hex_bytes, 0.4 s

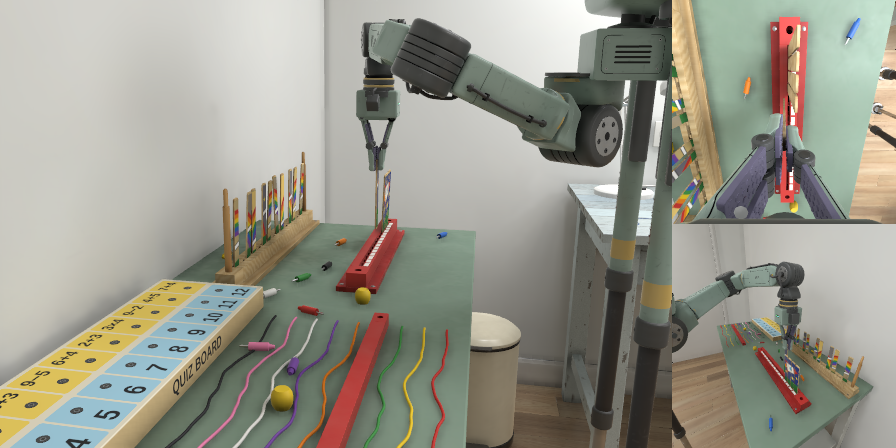R 86 195 1358, 0 100 1, 98 0 -22, 2. Base. Camera 1145, 0 23 97, 100 0 0

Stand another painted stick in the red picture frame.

7FB84E8058107FD803FFF800800800
